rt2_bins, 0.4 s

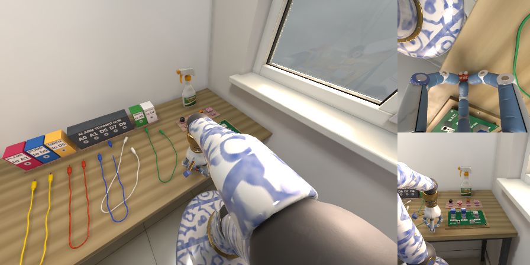R 286 55 881, 1 1 -100, 94 35 1, 9, tips 0 -17 132, 14 9 133, -2 1 130. Camera 17 129 1398, 66 -19 -73, -27 -96 0

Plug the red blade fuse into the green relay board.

0 128 128 138 128 128 128 255 128 128 128 128 128 128 128 128 128
